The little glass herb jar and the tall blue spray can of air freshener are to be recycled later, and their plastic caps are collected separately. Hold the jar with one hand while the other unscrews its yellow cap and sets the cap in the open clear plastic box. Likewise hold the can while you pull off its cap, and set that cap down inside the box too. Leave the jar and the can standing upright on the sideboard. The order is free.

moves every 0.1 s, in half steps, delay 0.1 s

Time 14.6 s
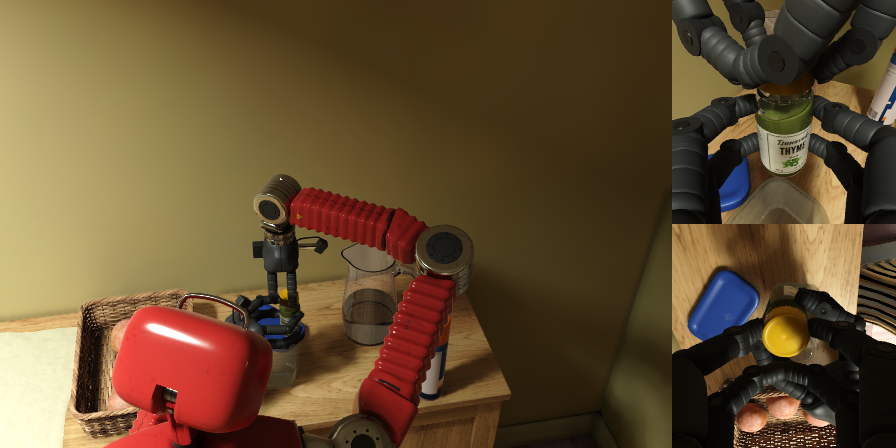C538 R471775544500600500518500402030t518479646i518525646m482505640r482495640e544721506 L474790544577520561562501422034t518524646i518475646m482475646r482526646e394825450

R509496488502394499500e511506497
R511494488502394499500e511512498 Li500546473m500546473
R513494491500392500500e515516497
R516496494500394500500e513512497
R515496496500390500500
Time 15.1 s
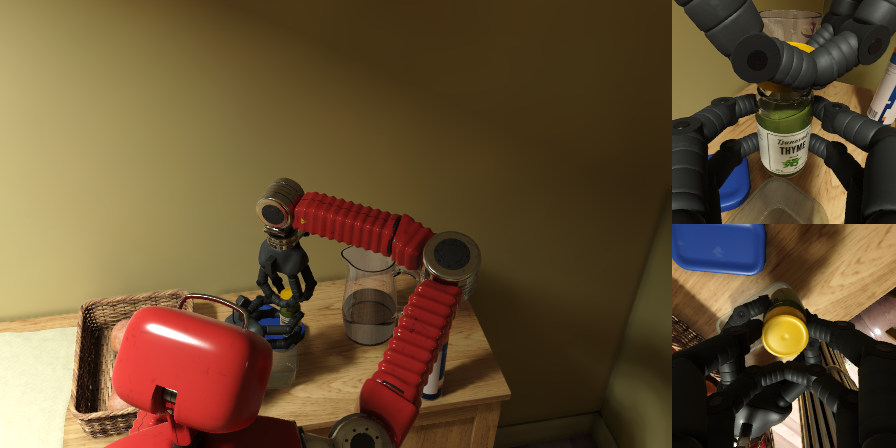C538 R473775541500600500591500459029t518478646i518524646m482505640r482495640e546724506 L474790544577520561562501422034t518524646i518475646m482475646r482526646e394825451

R515496497500390500500
R516496502500392500500
R516496504500394500500
R515496506500392500500e509510498
R512494509502394500500e504506499
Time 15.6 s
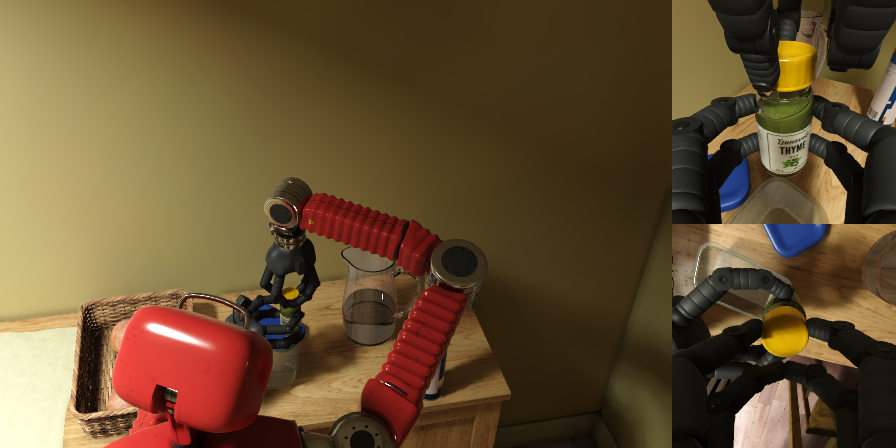C538 R476775541500600500584501553030t519478646i518524646m482505640r482495640e549729506 L474790544577520561562501422034t518524646i518475646m482475646r482526646e394825451

R512494511502394499500e502506500
R509494513502392499500e499512504
R505490514500394500500e497506503
R503490511500408500500
R502490509502424500500
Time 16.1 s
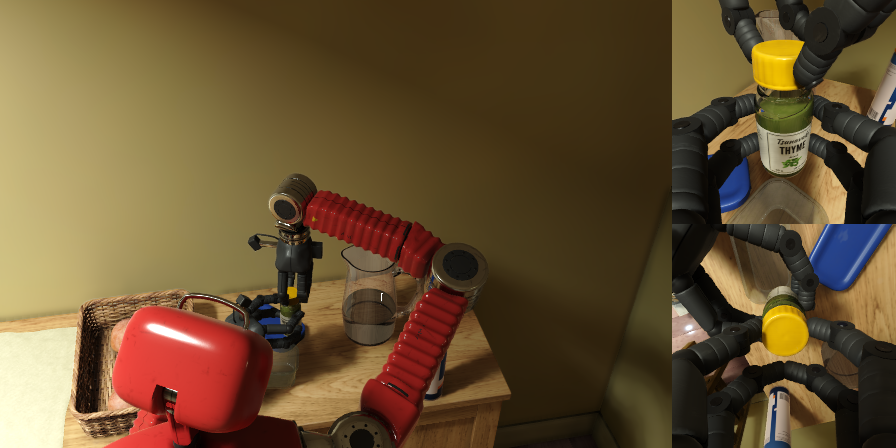C538 R478775544500600499504501600030t519478646i518524646m482505640r482495640e549731506 L474790544577520561562501422034t518524646i518475646m482475646r482526646e394825451

R501494504502454500500
hold
R502496500500498498500
hold
hold
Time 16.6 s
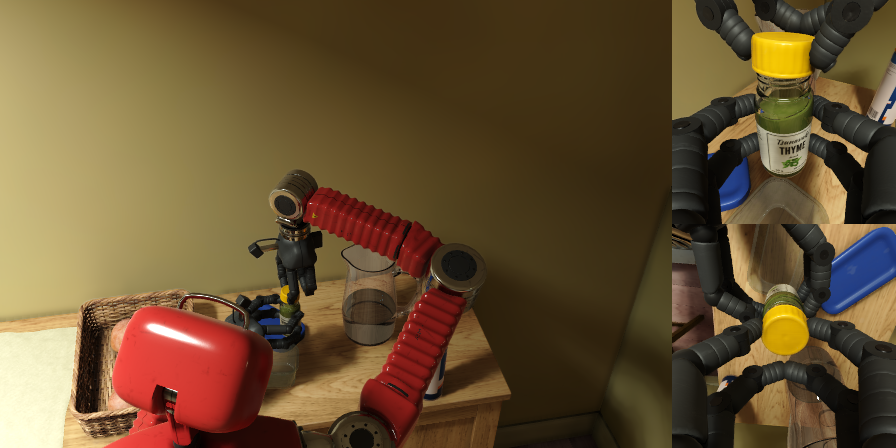C538 R478774546500600500468500595030t519479646i518524646m482505640r482495640e548731507 L474790544577520561562500422034t518524646i518475646m482475646r482526646e394825451

R502490499
R502480499
R500464500502506500500
R500454500503510503500
R500464498502508500500 Le472494512
